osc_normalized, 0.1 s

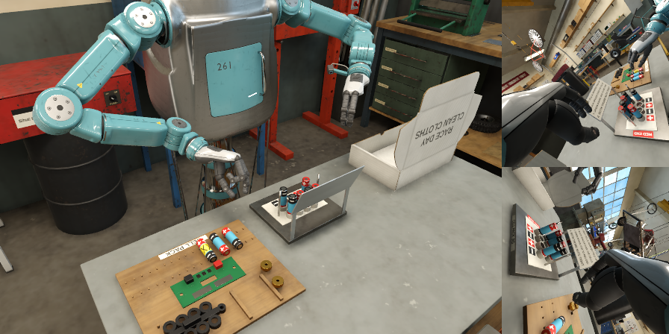R 373 -181 976, 62 -4 -78, 64 60 48, 12, tips 15 28 124, 16 66 126, 6 44 74. L 415 165 1084, 24 -31 -92, -56 73 -39, 30, tips 15 -24 124, 24 -69 125, 6 -69 125. Base. Camera 994 -622 1557, -66 51 -55, 61 79 0

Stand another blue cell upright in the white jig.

[-0.009, -0.045, -0.033, -0.163, -0.031, 0.117, 0.75, 0.000, 0.000, 0.000, 0.000, 0.000, 0.000, 0.000, 0.000, 0.000, 0.000, 0.000, 0.000, 0.000, 0.000, 0.000, 0.37, 0.000, 0.000, 0.000, 0.000, 0.000, 0.000, 0.000, 0.000, 0.000, 0.000, 0.000, 0.000]
